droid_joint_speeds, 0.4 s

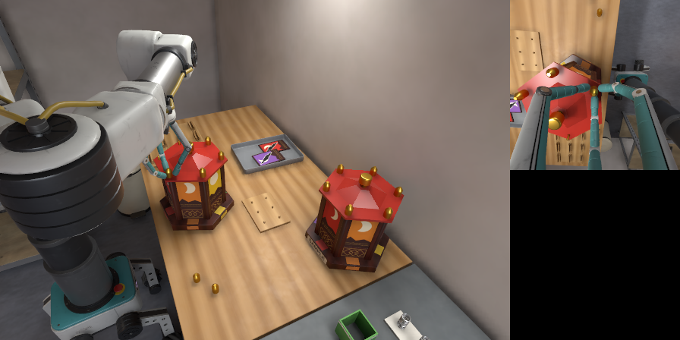R joints 84 68 -85 129 -93 91 90, 343 -227 203, 0 0 -100, -87 50 0, 18, tips 0 -18 199, 12 7 199, -14 7 200. Torso joints 440. Camera 254 -837 674, 38 68 -63, 88 -48 1

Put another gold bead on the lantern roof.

[0.14, 0.07, 0.13, 0.00, 0.20, 0.16, -0.07, 0.79, 0.000, -0.014, 0.003, 0.019, 0.011, 0.000, -0.018, 0.010, 0.000, 0.000]
